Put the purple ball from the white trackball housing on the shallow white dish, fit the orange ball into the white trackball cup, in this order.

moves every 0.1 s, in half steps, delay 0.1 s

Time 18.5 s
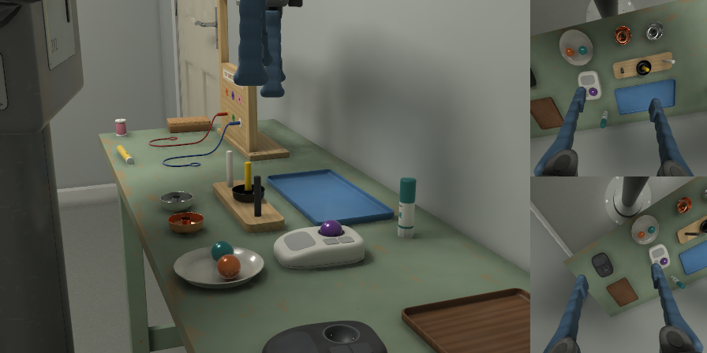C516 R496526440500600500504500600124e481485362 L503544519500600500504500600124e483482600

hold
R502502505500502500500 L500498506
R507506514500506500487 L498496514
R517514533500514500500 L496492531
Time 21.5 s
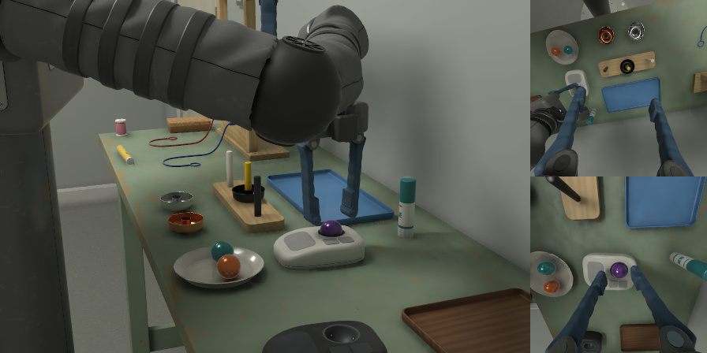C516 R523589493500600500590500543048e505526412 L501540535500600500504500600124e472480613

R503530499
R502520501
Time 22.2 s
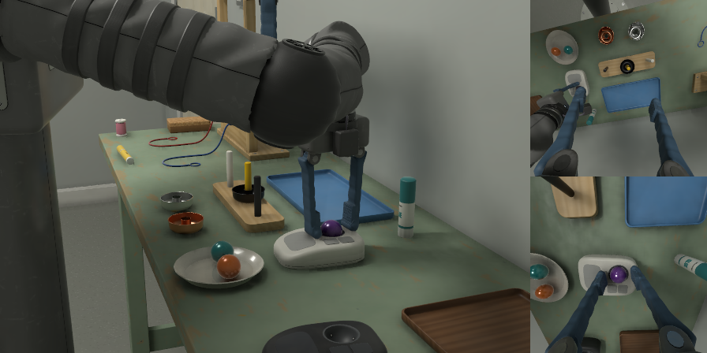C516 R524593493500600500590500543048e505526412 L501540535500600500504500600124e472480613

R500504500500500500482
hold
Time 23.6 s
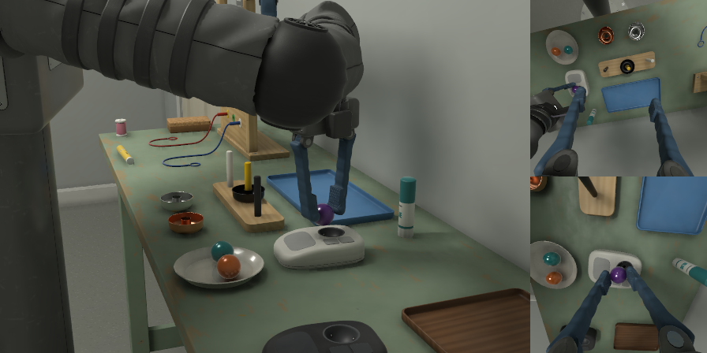C516 R519585491501600500582499557031e506521409 L501540535500600500504500600124e472480613

R434470476499452502500
R433476473499452502500e496482473
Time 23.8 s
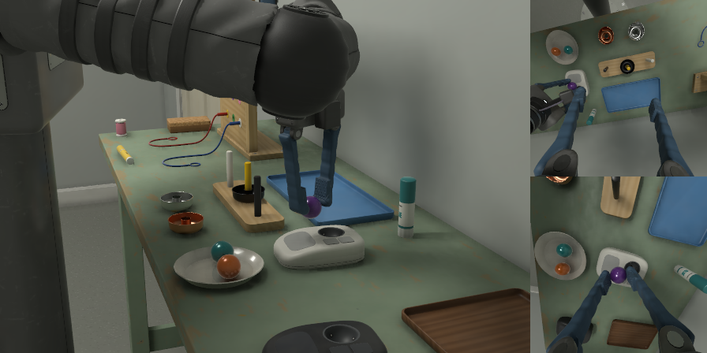C516 R514582489501600500574499568031e506518407 L501540535500600500504500600124e472480613

R431482474499452502500
R431488474499452502500
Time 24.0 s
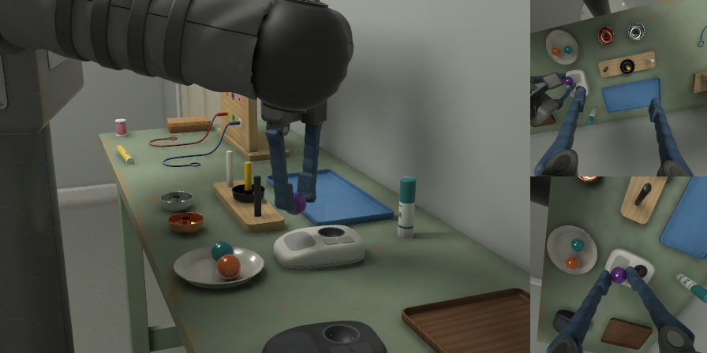C516 R508580487501600501563499578031e506516404 L501540535500600500504500600124e472480613

R429492473499452502500
R429496473499452502500
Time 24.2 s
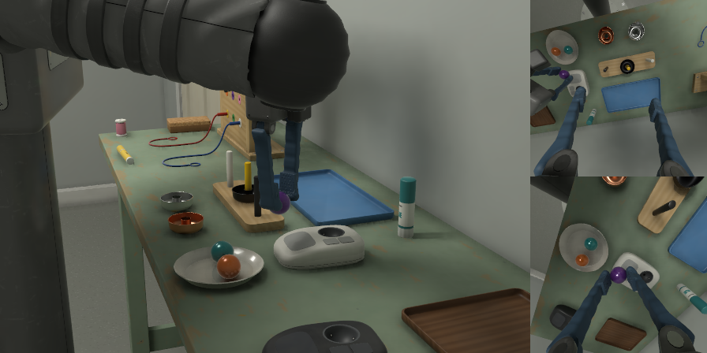C516 R502579485501600501551499586031e505515402 L501540535500600500504500600124e472480613

R430500472499454502500
R429504473499454502500
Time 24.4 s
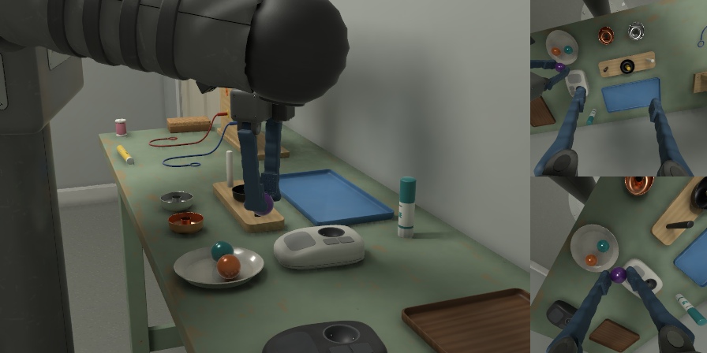C516 R496579483500600501539499592031e505514400 L501540535500600500504500600124e472480613

R430508472499454502500
R431512474499452502500e496502490
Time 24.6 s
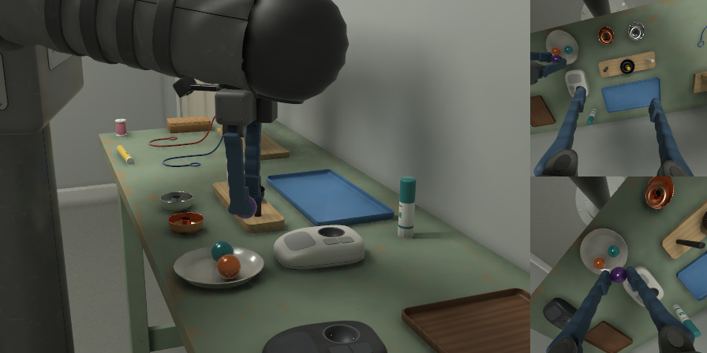C516 R490579480500600501526499597031e504513398 L501540535500600500504500600124e472480613

R432518475500452500500e497506492
R436528476500452500500e495510496
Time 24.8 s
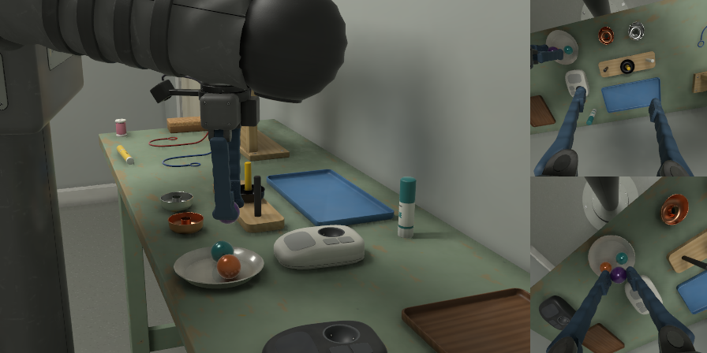C516 R484580478500600500511500599031e504512397 L501540535500600500504500600124e472480613

R443534477500456500500e497512497
R457536483499464502500
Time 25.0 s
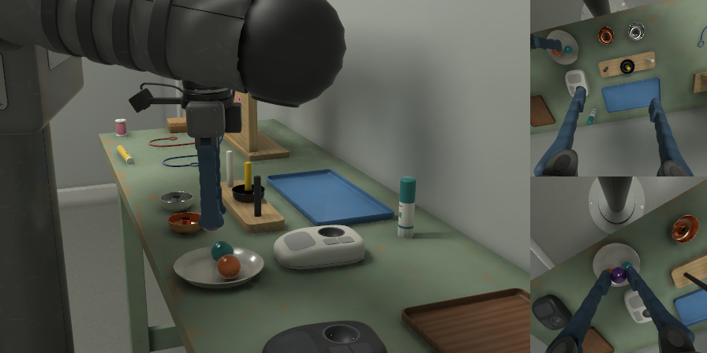C516 R479583476501600501497500600031e504513396 L501540535500600500504500600124e472480613

R474530490499472502500
R489520496
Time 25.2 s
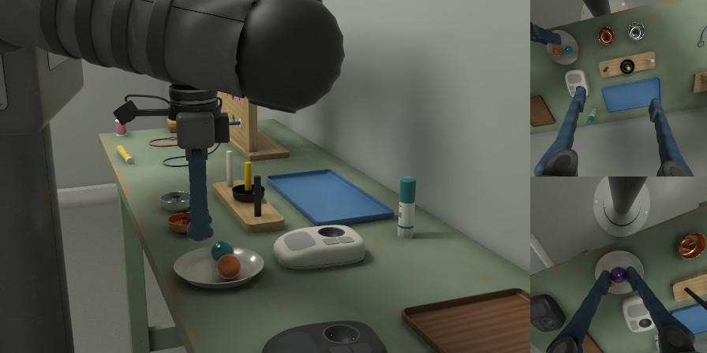C516 R475586475500600500487500599031e503514396 L501540535500600500504500600124e472480613

hold
R500502500500498500500
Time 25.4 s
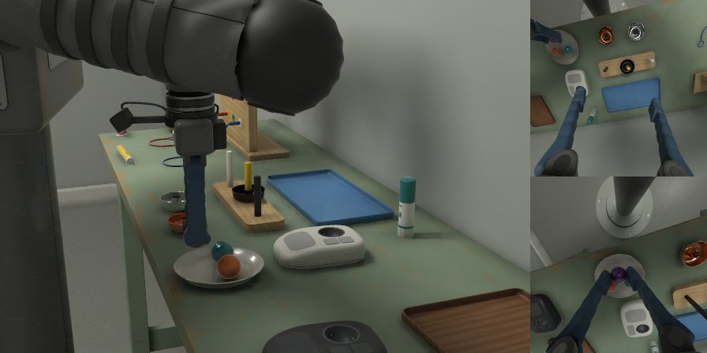C516 R474588474500600500482500598031e503515396 L501540535500600500504500600124e472480613

R500500500
hold
R500502500
R498516499
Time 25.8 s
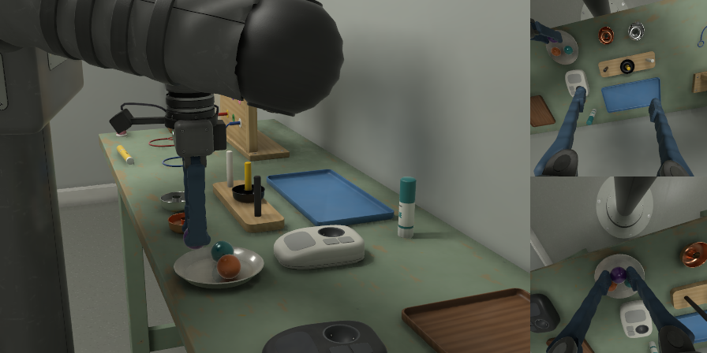C516 R474588474500600500481500598031e503515396 L501540535500600500504500600124e472480613

R496532499
R495544496
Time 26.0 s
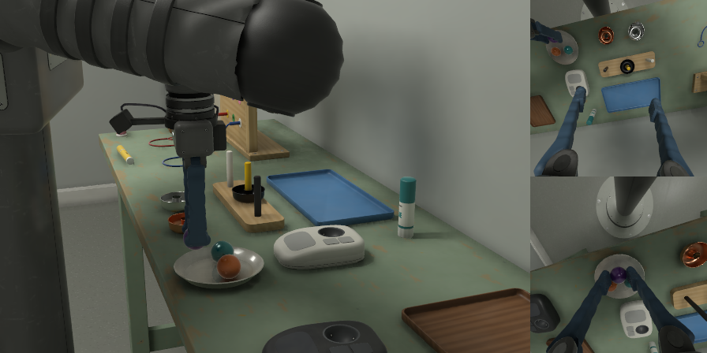C516 R474588474500600500481500598031e503515396 L501540535500600500504500600124e472480613

R497544497
R498534499
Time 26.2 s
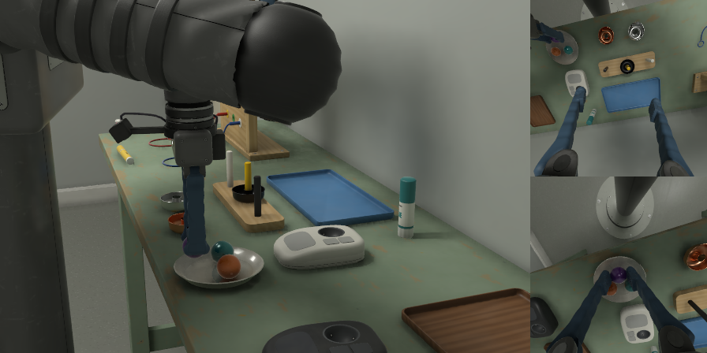C516 R474592474499600500481500598031e503518396 L501540535500600500504500600124e472480613

R500522500501500498517
R500510500
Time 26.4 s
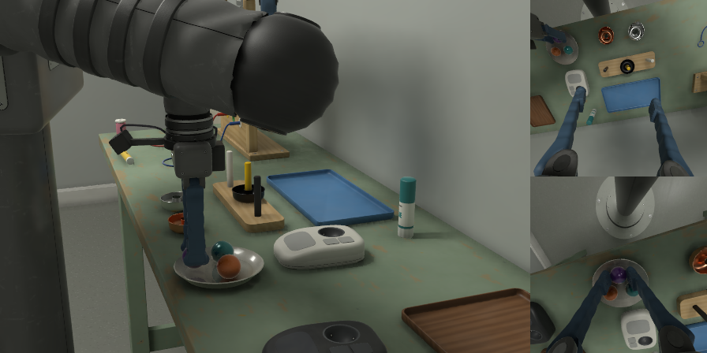C516 R474596474499600500481500598031e502520396 L501540535500600500504500600124e472480613

hold
hold
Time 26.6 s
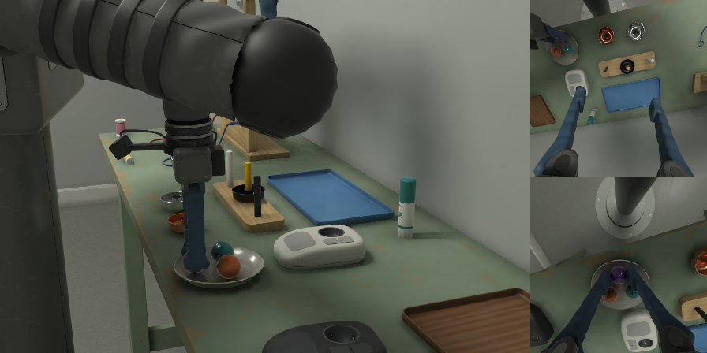C516 R474597474500600500481500598031e502520396 L501540535500600500504500600124e472480613

hold
hold
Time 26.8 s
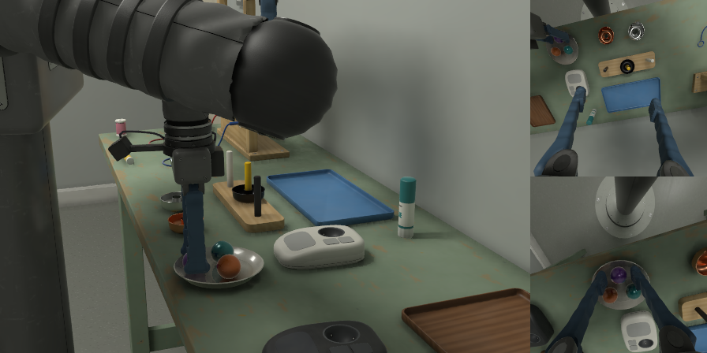C516 R474597474500600500481500598048e502520396 L501540535500600500504500600124e472480613

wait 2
R500490500
R500480500500504500500
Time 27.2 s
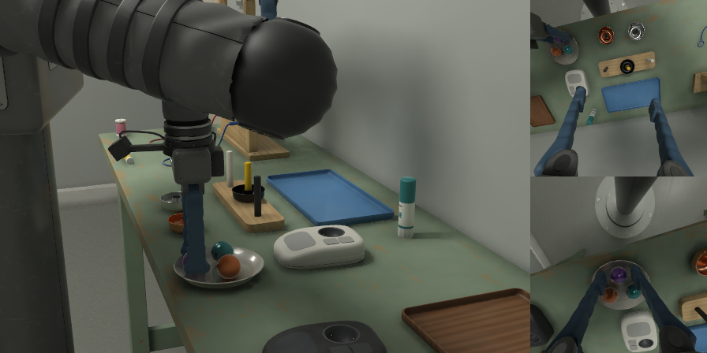C516 R474597474500600500481500598048e502520396 L501540535500600500504500600124e472480613

R502472501500518500500
R503472499499532502500
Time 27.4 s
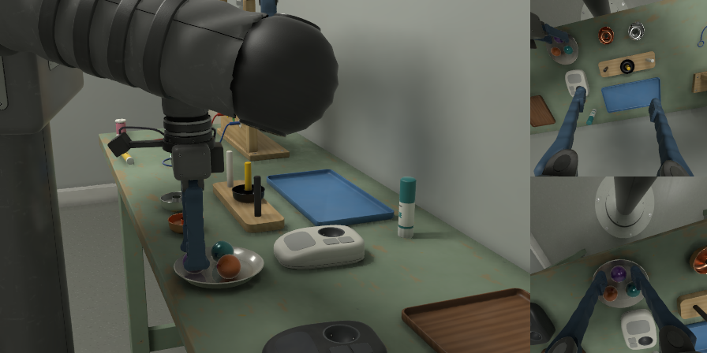C516 R474595474500600500482500598048e502519396 L501540535500600500504500600124e472480613

R507472499499544502500
R510474496500548500500e493510486
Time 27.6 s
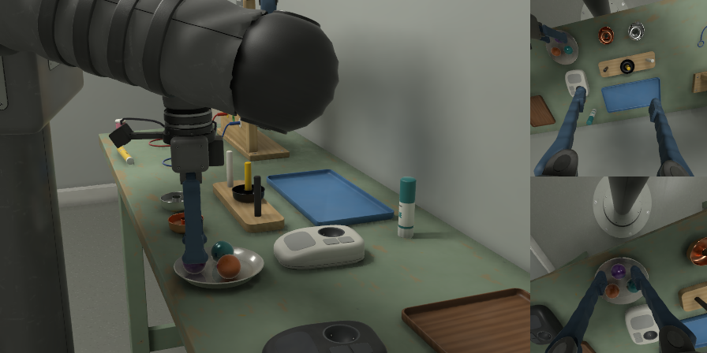C516 R474592474500600500493500600048e502519396 L501540535500600500504500600124e472480613

R516478493500550500500
R519486490500548500500
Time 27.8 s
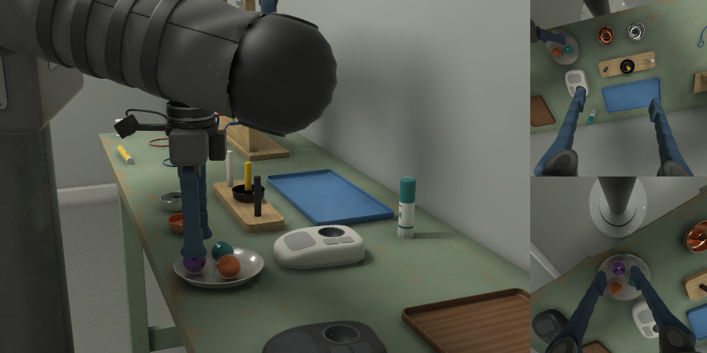C516 R475590473500600500508500600048e502519395 L501540535500600500504500600124e472480613

R522492489500548500500
R524496488500548500500
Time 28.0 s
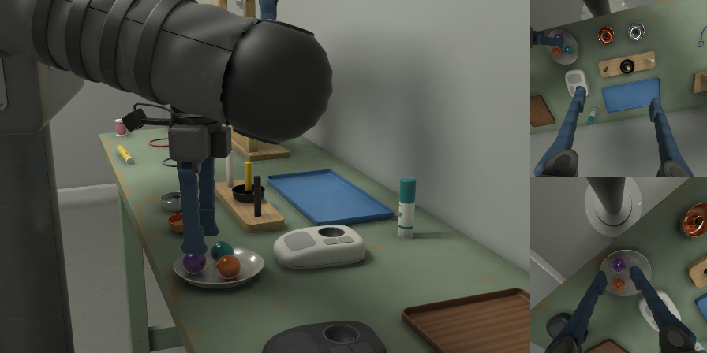C516 R477589472500600500522500598048e501520393 L501540535500600500504500600124e472480613

R526498489500550500500
R526502489500550500500
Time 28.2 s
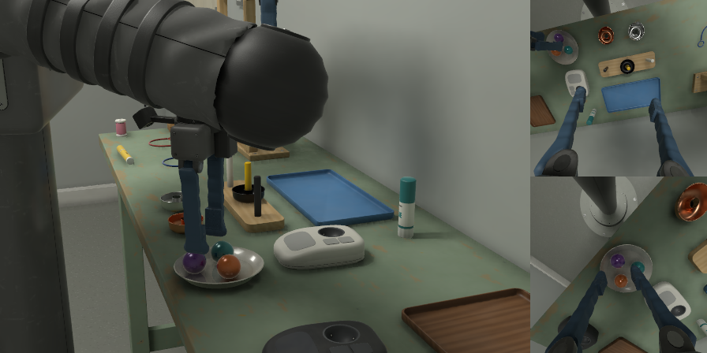C516 R479588471500600500536500593048e500521391 L501540535500600500504500600124e472480613

R526506489500550500500
R526508489500548500500
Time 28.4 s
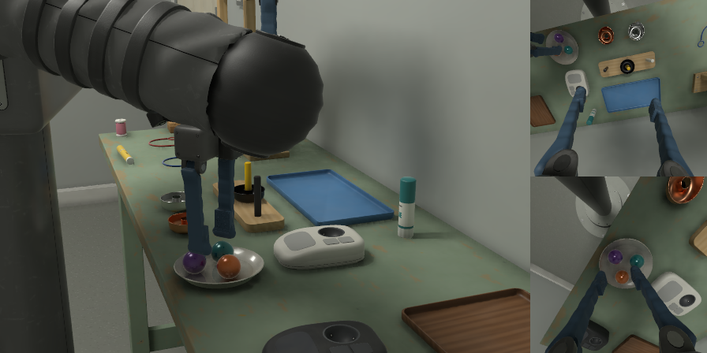C516 R481589470500600500549500587048e499522389 L501540535500600500504500600124e472480613

R523508490500544500500
R519508490500540500500e487520488
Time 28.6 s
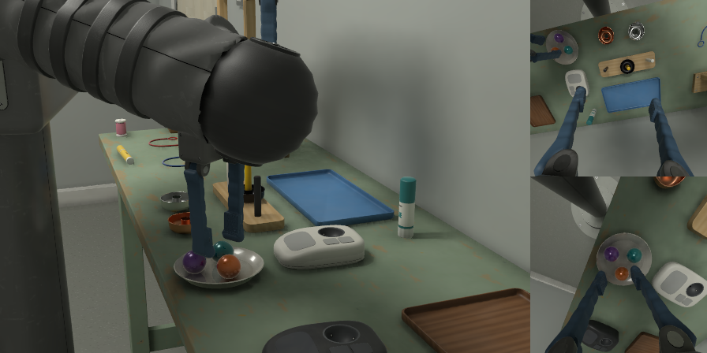C516 R483589470500600500561500579048e497523387 L501540535500600500504500600124e472480613

R511506494498526499500e490516494
hold
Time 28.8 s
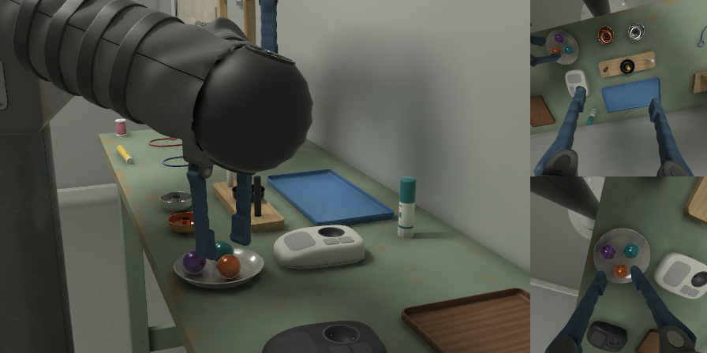C516 R485590469499600500570500571048e496525386 L501540535500600500504500600124e472480613

hold
hold
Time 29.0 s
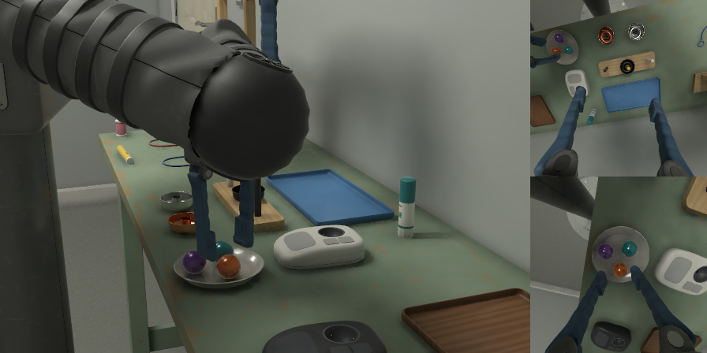C516 R485590469500600500572500569048e496526386 L501540535500600500504500600124e472480613

R502512501
R505524504
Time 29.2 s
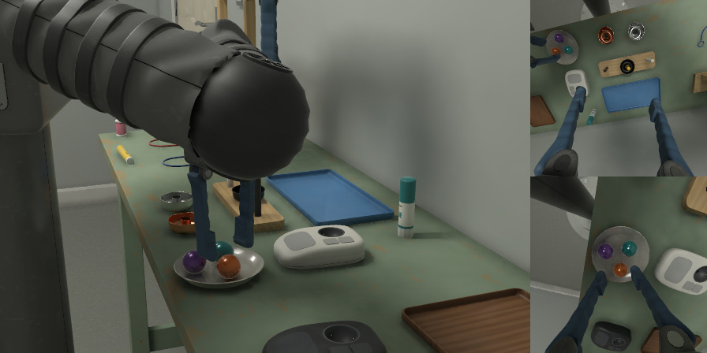C516 R485590468500600500572500569048e496526386 L501540535500600500504500600124e472480613

R505532504
R505532504
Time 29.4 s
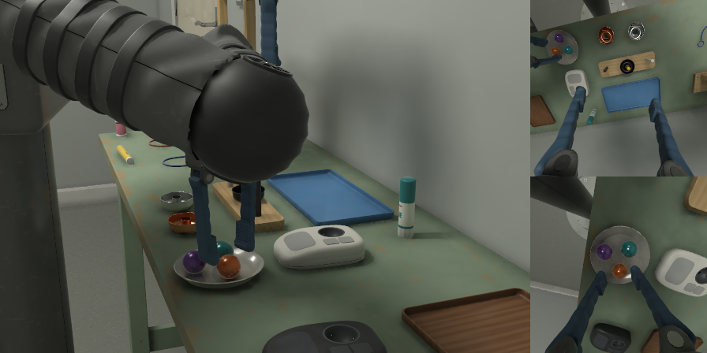C516 R486593469500600499572501569048e496527386 L501540535500600500504500600124e472480613

R502524501
R502516501
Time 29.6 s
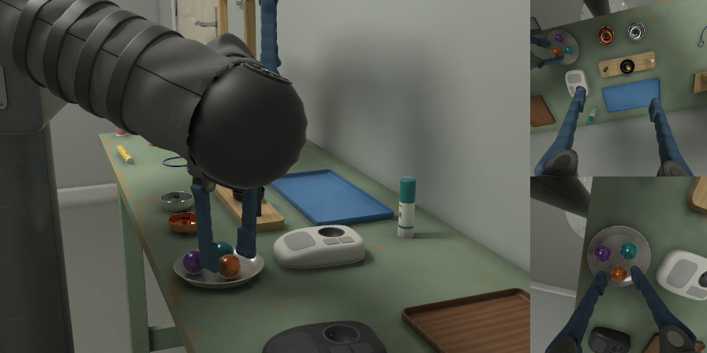C516 R486595469500600499572501569048e495528386 L501540535500600500504500600124e472480613

R500508500
hold
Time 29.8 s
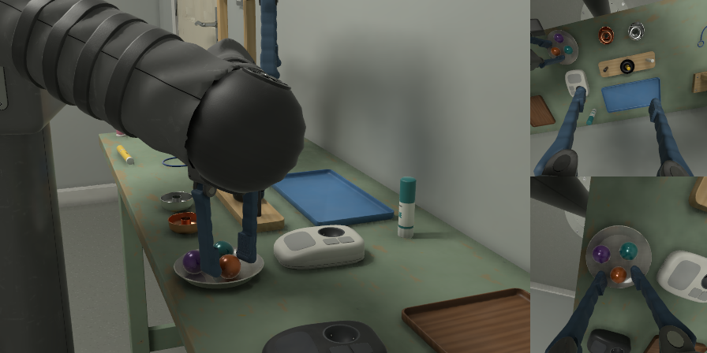C516 R486597469500600499572501569048e495529386 L501540535500600500504500600124e472480613

hold
R500500500501500498477
hold
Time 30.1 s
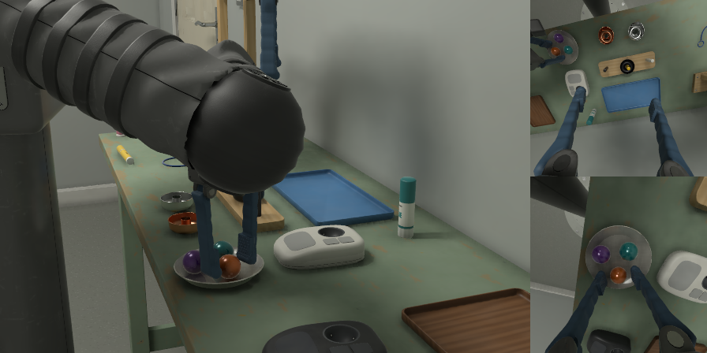C516 R486597469500600499572501569048e495529386 L501540535500600500504500600124e472480613

hold
hold
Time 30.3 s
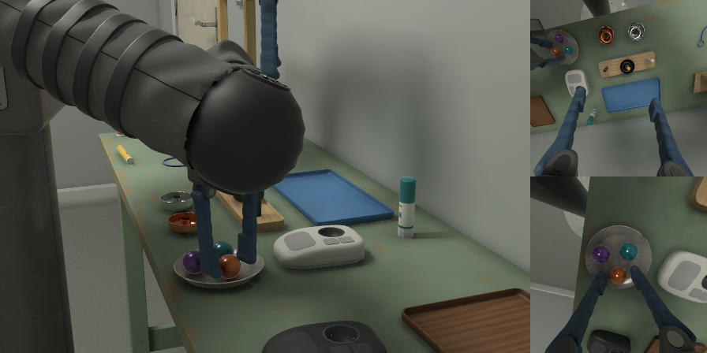C516 R486597469500600500572500569048e495529386 L501540535500600500504500600124e472480613

hold
hold
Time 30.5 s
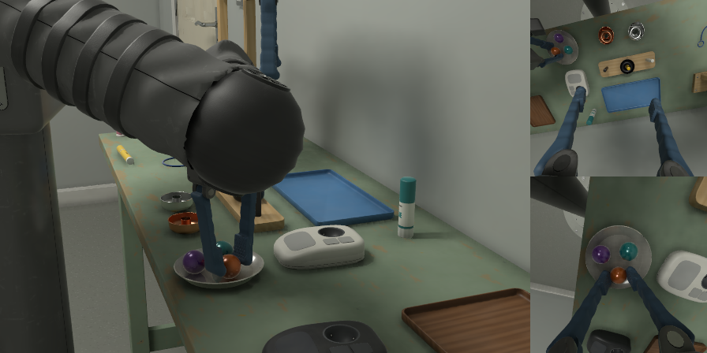C516 R486597469501600500572500569032e495529386 L501540535500600500504500600124e472480613

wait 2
R500490500
R504480501500502500500
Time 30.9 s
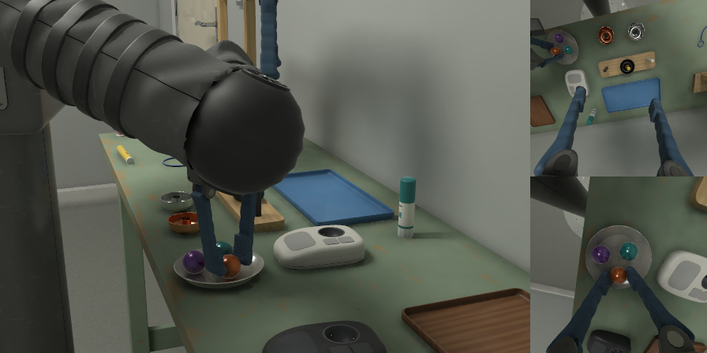C516 R486597469500600500572500569031e495529386 L501540535500600500504500600124e472480613

R512458507500508500500
R524444516499514502500
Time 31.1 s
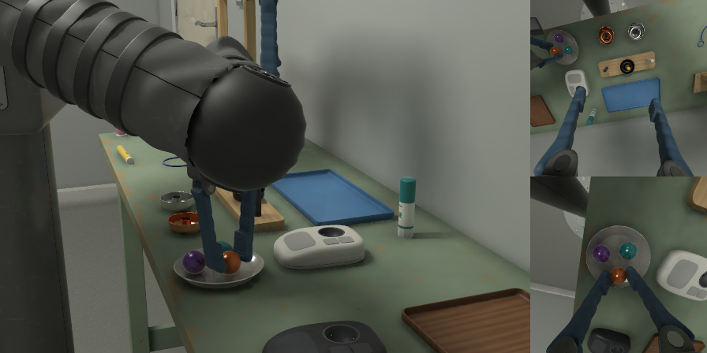C516 R486595469501600500573500569031e495529386 L501540535500600500504500600124e472480613

R549432533499522502500
R574434547500528500500
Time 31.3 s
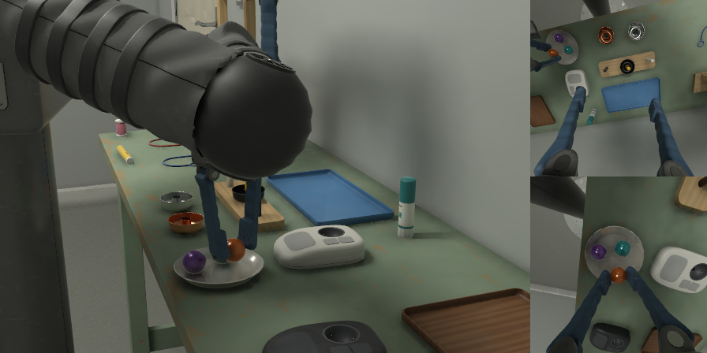C516 R488590471500600500576500565031e496526387 L501540535500600500504500600124e472480613

R596446560500534500500
R607462567500536500500e530486566
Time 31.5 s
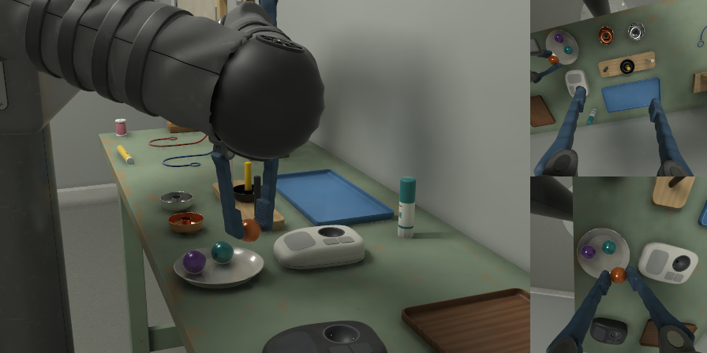C516 R495584475500600500581500559031e499523391 L501540535500600500504500600124e472480613

R613482572500536500500
R612498571501534498500
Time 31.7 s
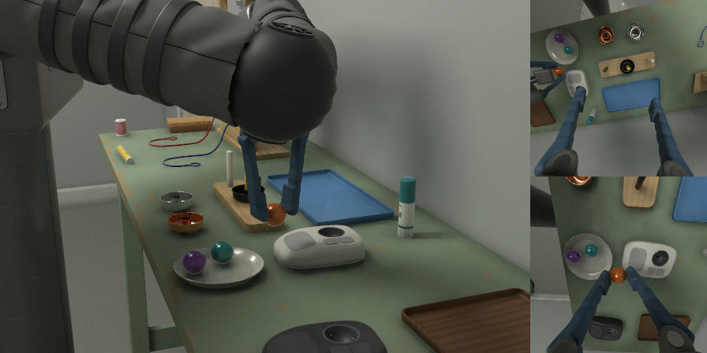C516 R504581481499600499587501549031e502521396 L501540535500600500504500600124e472480612

R601512565501532496500
R582524553501528496500
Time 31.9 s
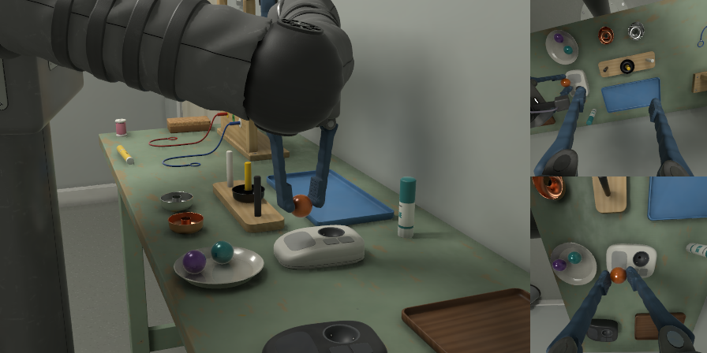C516 R514581487499600499592502540031e504521403 L501540535500600500504500600124e472480612

R557528536501520496500
R533528520501512498500
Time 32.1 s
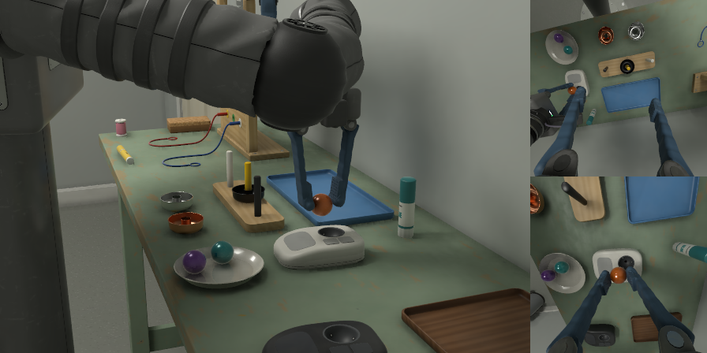C516 R521583491499600499595501532031e506521409 L501540535500600500504500600124e472480612

R514520508501506498500
hold
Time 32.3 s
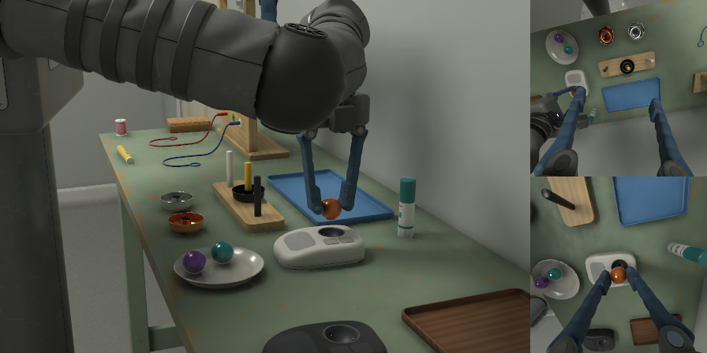C516 R524585493499600500596501529031e506523412 L501540535500600500504500600124e472480612

hold
hold
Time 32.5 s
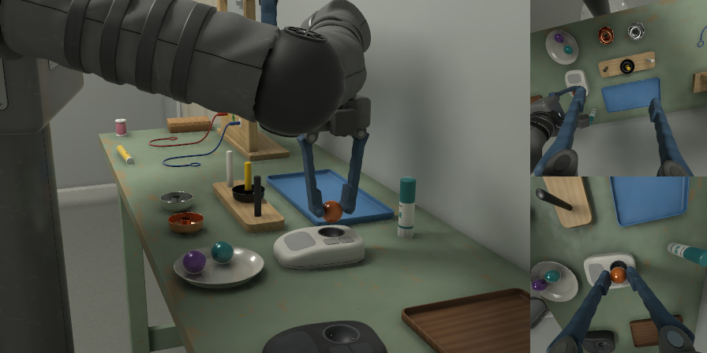C516 R524586493500600500596500529031e506523412 L501540535500600500504500600124e472480613

R500514500
R500526500
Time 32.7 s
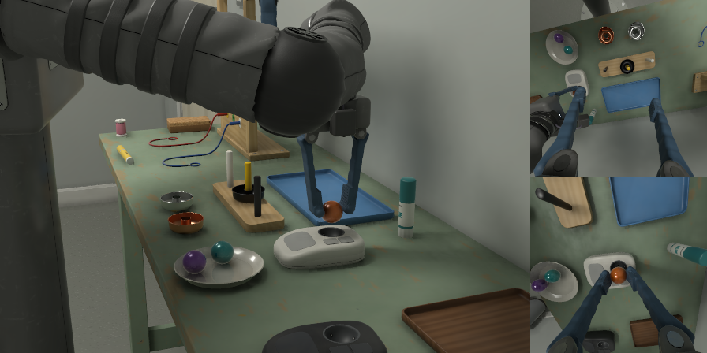C516 R524586493500600500596500529031e506523412 L501540535500600500504500600124e472480613

R500536500
R500536500
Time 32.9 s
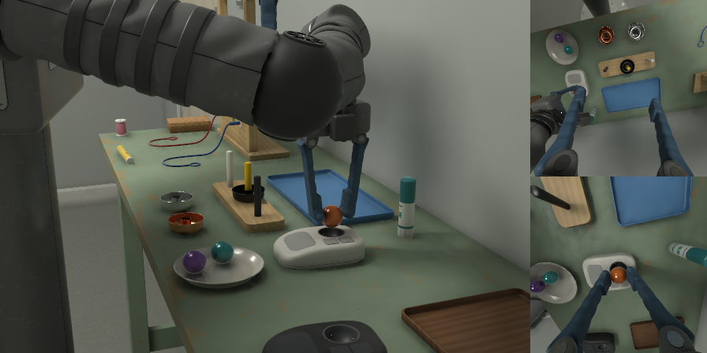C516 R524589493500600500596500529031e505524412 L501540535500600500504500600124e472480613

R500528500
R500518500e499500497
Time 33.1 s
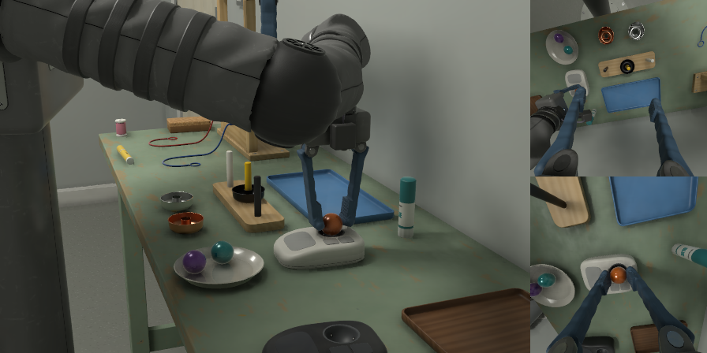C516 R524592493500600500596501529031e505526412 L501540535500600500504500600124e472480613

R500510500e501494498
R500504500
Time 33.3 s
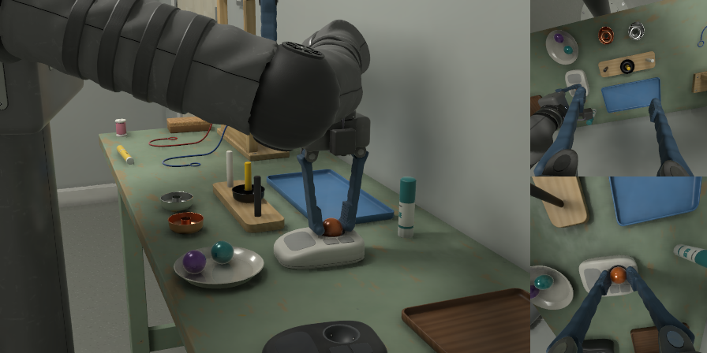C516 R524593493500600500596500529031e505527412 L501540535500600500504500600124e472480613

hold
hold
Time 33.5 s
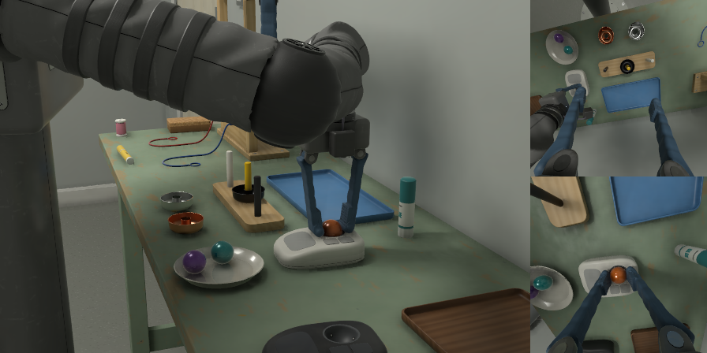C516 R524593493500600500596500529031e505526412 L501540535500600500504500600124e472480613

R500500500500500500513
hold
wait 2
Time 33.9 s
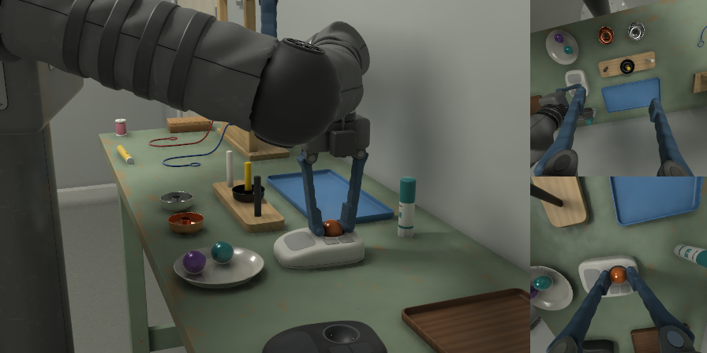C516 R524593493500600500596500529031e505526412 L501540535500600500504500600124e472480613

hold
hold
